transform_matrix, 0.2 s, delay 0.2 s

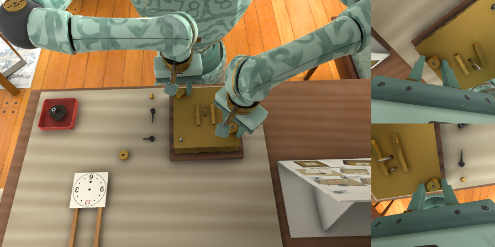R 421 -42 98, 0 0 -100, 6 -100 0, 35. L 534 93 98, 0 0 -100, -73 -68 0, 36. Base. Camera 818 -17 706, -44 -2 -90, 2 100 -3
right matrix: 0.998 0.057 0.002 0.421 0.057 -0.998 -0.003 -0.042 0.002 0.003 -1.000 0.098; gripper: 0.035
left matrix: 0.681 -0.732 0.004 0.534 -0.732 -0.681 -0.004 0.093 0.006 0.000 -1.000 0.098; gripper: 0.036
base: 0.000 0.000 0.000

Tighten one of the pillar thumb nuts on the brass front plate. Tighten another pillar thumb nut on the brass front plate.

right matrix: 0.930 -0.369 -0.001 0.421 -0.369 -0.930 -0.002 -0.042 0.000 0.003 -1.000 0.098
left matrix: 0.309 -0.951 0.005 0.534 -0.951 -0.309 -0.003 0.093 0.005 -0.004 -1.000 0.097; gripper: 0.000
